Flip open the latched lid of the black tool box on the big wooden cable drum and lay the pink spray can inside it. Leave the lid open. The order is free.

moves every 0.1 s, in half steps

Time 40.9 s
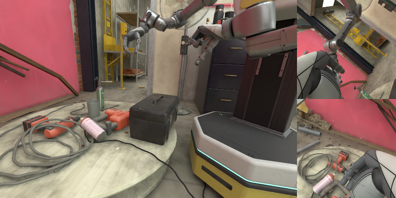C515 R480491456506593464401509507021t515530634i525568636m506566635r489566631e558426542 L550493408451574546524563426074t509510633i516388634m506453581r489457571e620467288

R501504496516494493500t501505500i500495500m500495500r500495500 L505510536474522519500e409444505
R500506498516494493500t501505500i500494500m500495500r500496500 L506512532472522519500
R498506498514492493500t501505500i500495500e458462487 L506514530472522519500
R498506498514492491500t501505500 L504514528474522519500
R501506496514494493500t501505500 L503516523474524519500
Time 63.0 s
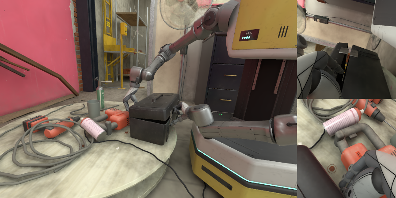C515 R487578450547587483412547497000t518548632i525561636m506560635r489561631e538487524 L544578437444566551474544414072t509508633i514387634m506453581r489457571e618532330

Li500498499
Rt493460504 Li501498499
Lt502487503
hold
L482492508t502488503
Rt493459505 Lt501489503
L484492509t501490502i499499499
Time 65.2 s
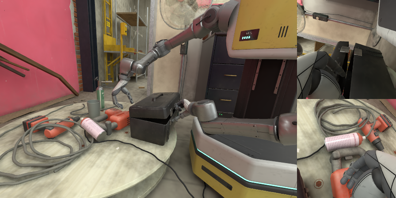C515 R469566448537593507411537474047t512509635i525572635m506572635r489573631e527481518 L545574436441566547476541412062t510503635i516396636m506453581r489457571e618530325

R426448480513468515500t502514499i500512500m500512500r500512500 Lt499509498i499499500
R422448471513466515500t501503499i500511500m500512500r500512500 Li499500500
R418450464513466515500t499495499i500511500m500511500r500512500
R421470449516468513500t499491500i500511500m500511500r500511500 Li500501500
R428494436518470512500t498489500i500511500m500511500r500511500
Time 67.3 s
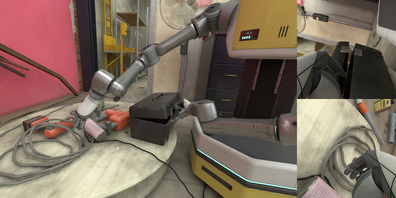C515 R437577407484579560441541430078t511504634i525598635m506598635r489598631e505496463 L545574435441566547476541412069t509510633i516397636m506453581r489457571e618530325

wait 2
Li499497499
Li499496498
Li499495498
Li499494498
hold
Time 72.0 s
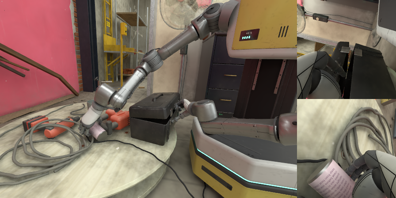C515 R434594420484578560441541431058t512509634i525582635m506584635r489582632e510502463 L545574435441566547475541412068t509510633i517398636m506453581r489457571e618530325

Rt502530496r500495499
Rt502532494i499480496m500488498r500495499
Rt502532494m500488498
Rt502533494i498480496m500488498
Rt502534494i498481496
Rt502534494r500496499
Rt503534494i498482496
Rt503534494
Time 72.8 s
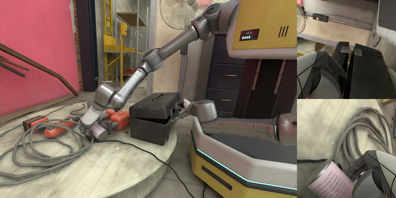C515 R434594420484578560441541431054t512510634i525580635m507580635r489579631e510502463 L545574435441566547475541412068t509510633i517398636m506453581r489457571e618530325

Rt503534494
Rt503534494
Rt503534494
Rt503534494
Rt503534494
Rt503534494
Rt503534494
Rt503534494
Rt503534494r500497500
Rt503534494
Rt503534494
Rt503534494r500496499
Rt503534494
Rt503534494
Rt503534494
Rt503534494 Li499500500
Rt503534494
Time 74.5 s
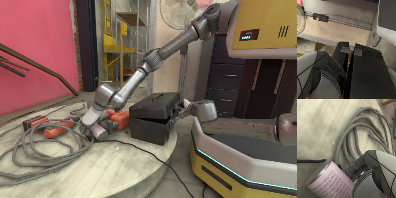C515 R434594420484578560441541431054t512510634i525580635m507580635r489579631e510502464 L545574435441566547475541412068t509510633i517398636m506453581r489457571e618530325

Rt503534494m499489497
Rt503534494
Rt503534494 Li498499500
Rt503535494
Rt503535494
Rt503535494 Li498499499
Rt503535494 Li498498499
Rt503535494r500497500 Li498497499
Rt503535494 Li498496499
Rt503535494
Rt503534494r500496499 Li499496499
Rt503534494
Rt502534494 Li499496498
Rt502535494 Li499496498
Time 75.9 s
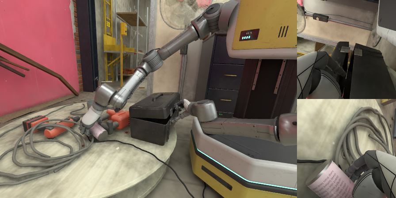C515 R434594420484578560441541431054t512510634i525580635m506580635r489579631e510502464 L545574435441566547476541412069t509510633i516396636m506453581r489457571e618530325

Rt502535494 Li499495498
Rt502535494 Li499496499
Rt502535494
Rt502535494 Li499499500
Rt502535494 Li499500500
Rt502535494
Rt502535494 Li499500500
Rt502535494 Li499500500
Rt502535494 Li499501500
Rt502535494
Rt502535494 Li499501500
Rt502535494
Rt502535494 Li499501500
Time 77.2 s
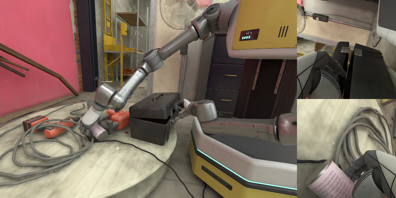C515 R434594420484578560441541431054t512510634i525580635m506580635r489579631e510502464 L545574435441566547475541412069t509510633i517397636m506453581r489457571e618530325

R500494500t502535494 L502496500500498500500
R500480500t502535494 L505480503498488500500
R500462498500500502500t502534494 L507462506496478501500i498501500
R500442498500502502500t502534494 L502446509496472501500
R500430498498504502500t502534494e484466529 L494440511496474501500i498500500
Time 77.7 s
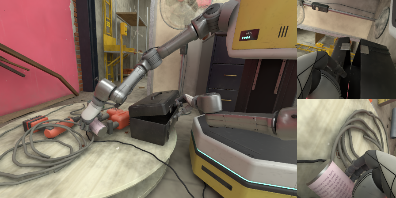C515 R434588420483578560440540431054t512510634i525580635m506581635r489579631e509500467 L545568436435567537487538409067t509510633i517400637m506453581r489457571e613526321

R499420496495506503500t502534494e481462531 L487438514496476501500
R499418496495508503500t502534494r500497500 L480440516496478501500
R499418496495508503500t502534494 L474440517496480501500i499497500
R499420494495510503500t502534494 L470438518494482501500i499496499
R497420493495510503500t502534494r500496499 L461436520494484501500
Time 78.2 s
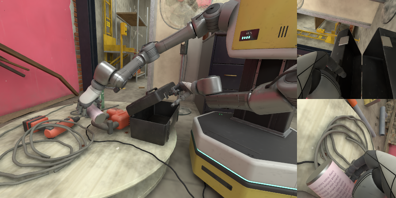C515 R434567419485581557434535434054t512510634i525580635m506581635r489580632e505491476 L538551440429568520505533406068t509510633i516399637m506453581r489457571e592511321

R499422494495510505500t502534493m500489496 L452436525494486501500i499496499e429440536
R499426494493510505500t502534493 L447440528496486501500i499496499e443452539
R499432494493510505500t502534494 L447446530498488500500e471482541
R499438494495510503500t501534494 L448456526500492500500i500498499e496512538
R499444496495510503500t501534494 L450464522500494500500e499512535
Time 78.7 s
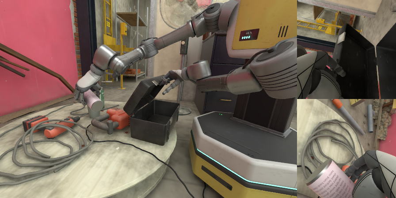C515 R433550417487583553427528438054t512511634i525580635m506581635r489579632e504484480 L525538446428569512514531406069t509510633i516396636m506453581r489457571e581503331

R501452494495508503500t501534494 L455472519500494502500
R501458494495506503500t501534494 L459476520500494502500i500500501
R503460495495506503500t501534494 L460480516i500496500
R505460495495506503500t501534494 L465482513i501494499
R506462493495506503500t501534494 L508486489502500498500
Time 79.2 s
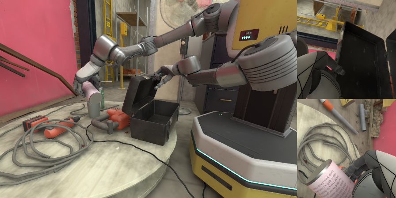C515 R434541416488586550423523441054t512511634i525580635m506581635r489579632e503481482 L514533450428568509517531406072t509510633i516390635m506453581r489457571e577501338

R508464491495504503500t501534494 L557490463505500497500i500496499
R512462490493504503500t501534494e498486508 L575500434507500497500e539522422
R517462489491506504500t501534494e499488512 L568510418507498497500e549522412
R525466487487506505500t501534494 L556516408505498497500
R535474481484502507500t501534494 L553518405505500495500
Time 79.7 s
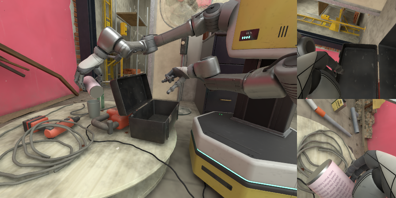C515 R438533413486589543420515443054t512511634i525580635m506581635r489579632e503478485 L530535432430570512518535408073t509510633i516389635m506453581r489457571e587505320

R550490476480498506500t501534494 L551518402505500495500
R563510472478496506500t501534494 L551520402505498495500e577508408
R571532472476494507500t501534494 L551520404505498497500e582504413
R574546471476490507500t501534494 L553520405505500497500e589502417
R580554472478490506500t501534494 L553520403505500495500e597500418
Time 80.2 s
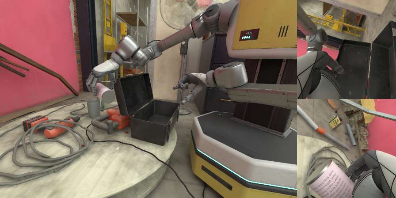C515 R452538405479595525422500437054t512511634i525580635m506581635r489579632e510486493 L542539410432572515520538410073t509510633i516389635m506453581r489457571e607507297

R584554471480492506500t501534494 L551520402505500495500e604496426
R588552471480496508500t501534494 L551520402505498495500e611492431
R592546472481500510500t501534494 L551520404505498495500e617490441
R596536471483506511500t501534494 L551520404505500497500e621488450
R601526474485514511500t501534494 L551518404505500497500e625486459
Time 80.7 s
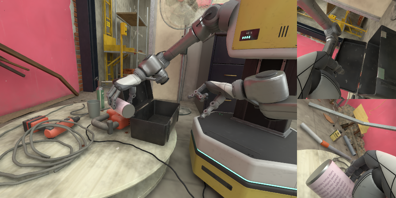C515 R477552396471595507423481439054t512510634i525580635m506581635r489579632e524503496 L556544383435574519522542412073t509510633i516389635m506453581r489457571e635505280

R604512483487522512500t501534494 L551520404505498495500e627486470
R605502496492528511500t501534494 L548520408505498495500e623486481
R596496520494532507500t501534494 L541516423505500497500
R586498547497532504500t501534494 L530512443
R571500572498530498500t501534494e563522530 L516506471
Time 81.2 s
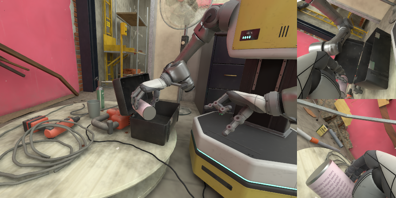C515 R501553401466594508412472462054t512510634i525580635m506580635r489579632e543521494 L566549364437575521524544414073t509510633i516389635m506453581r489457571e663501275

R557502588501526494500t501534494e553502548 L506502489
R543504597504524491500t501534494e547488559
R536506600504522491500t501534494e548480563
R532512599504524489500t501534494e548478565
R532520599504526489500t501534494e549476559
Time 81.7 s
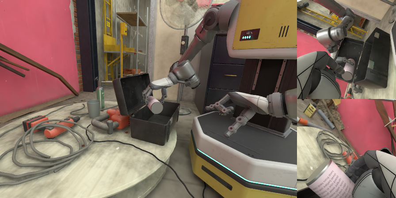C515 R512555423475596515405479479054t512510634i525580635m506580635r489579632e557518509 L567549363437575521524544414073t509510633i516389635m506453581r489457571e665501275

R528536590505528487500t501534494
R524546579505528487500t501534494
R516536550504520489500t501534494
Rt501534494
R502500502t501534494
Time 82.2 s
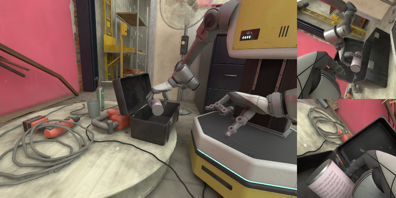C515 R517563439488597521401488496054t512510634i525580635m506580635r489579632e567515516 L567549363437575521524544414073t509510633i516389635m506453581r489457571e665501275

Rt501534494
R500502500t501534494
R500532502t500534494
R499572504t500534494e509508496
R499596504502498500500t500534494e510512492
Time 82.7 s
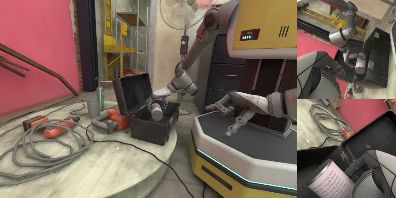C515 R517574440488597521401488496054t512510634i525580635m506580635r489579632e568516516 L567549363437575521524544414073t509510633i516389635m506453581r489457571e665501275

R499598504t500534494r500497500e509514486
R501588504t500534494e509514486
R501574504502500500500t500534494e507514485
R500556502t500534494r500496499e505512487
R500542500500498500500t500534494e502510490
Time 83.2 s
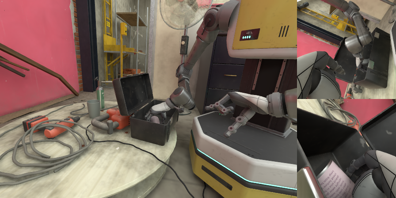C515 R517594441487597523401488495054t512510634i525580635m506580635r489579632e570520512 L567549363437575521524544414073t509510633i516389635m506453581r489457571e665501275

R500530502t500534494
R500520502t500534494
R500508500t500534494
R502506500t500534494r500497500
Rt500534494
Rt500534494
R500498500t500534494
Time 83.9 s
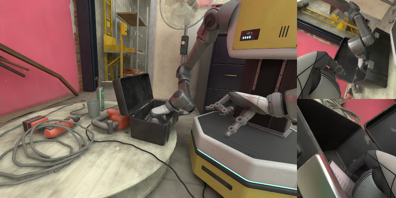C515 R517597441487597523401488495054t512510634i525580635m506580635r489579632e570521511 L567549363437575521524544414073t509510633i516389635m506453581r489457571e665501275

Rt500534494
Rt500534494r500496499
Rt500534494
R500498500t500534494
Rt500534494
Rt500534494m500489497r500497500
Rt500534494
Rt500534494
Rt500534494r500496499
Rt500534494
Rt500534494
Rt500534494
Rt499521498i499489498m500493499r500498500
Rt500504500i500498500m500499500r500499500
Rt500499500i500501500m500501500r500501500
hold
Ri500501500m500501500r500501500
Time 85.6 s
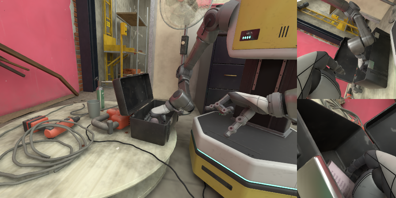C515 R516597441487597522401488495058t512508634i525581635m507582635r489580632e570521511 L567549363437575521524544414073t509510633i516389635m506453581r489457571e665501275

Rt500500499i500501500m500501500r500502500
Rt499497500i500504500m500504500r500504500
Rt499495500i500512500m500510500r500510500
Rt499494500i500514500m500512500r500514500
Rt499494500i500513500m500513500r500515500
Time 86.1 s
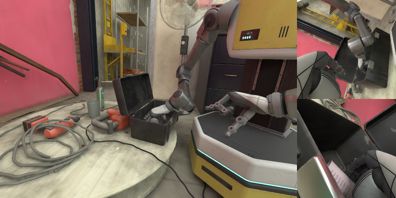C515 R516597441487597522401488495075t511503634i525594636m507593635r489593632e570521511 L567549363437575521524544414073t509510633i516389635m506453581r489457571e665501275

Rt499494500i500509500m500511500r500512499
Rt499497500m500507500
Rt500500499
Rt500502500r500501500
R502490500
R502468498
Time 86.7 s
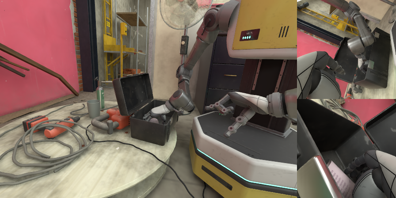C515 R516596441487597522401488495086t510500634i525601636m507602635r489602631e570521511 L567549363437575521524544414073t509510633i516389635m506453581r489457571e665501275

R504442499
R502420498e492484517
R500406498e486482518
R496402497e481484512
R494404491e477490501
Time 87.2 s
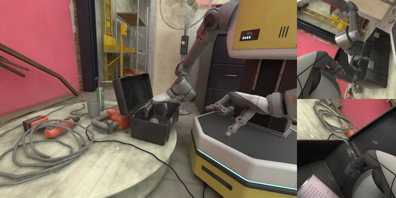C515 R517576440487597522401488495085t510500634i525601636m507602635r489602631e568517515 L567549363437575521524544414073t509510633i516389635m506453581r489457571e665501275

R487408473e469504481
R481416455e460520459
R476426440e452532437
R475436435e450534426
R476444440e452528427
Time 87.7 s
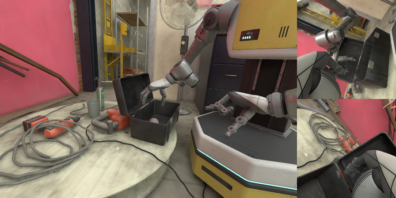C515 R512556429487597522401488495085t510500634i525601636m507602635r489602631e558522505 L567549363437575521524544414073t509510633i516389635m506453581r489457571e665501275

R481458453
R491476474
hold
hold
hold
hold
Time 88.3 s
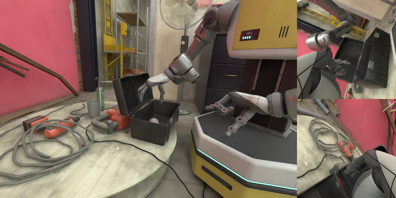C515 R509550422487597522401488495085t510500634i525601636m507602635r489602631e553524497 L567549363437575521524544414073t509510633i516389635m506453581r489457571e665501275

hold
R498500500
hold
hold
hold
hold
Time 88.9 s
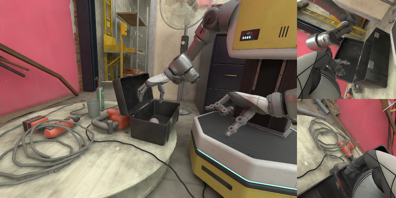C515 R509551422487597522401488495085t510500634i525601636m507602635r489602631e553524497 L567549363437575521524544414073t509510633i516389635m506453581r489457571e665501275

hold
hold
hold
hold
hold
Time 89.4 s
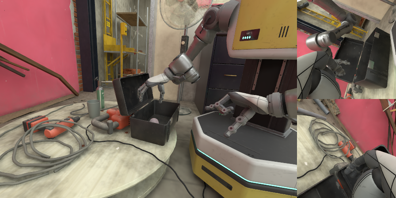C515 R509551422487597522401488495085t510500634i525601636m507602635r489602631e553524497 L567549363437575521524544414073t509510633i516389635m506453581r489457571e665501275

done
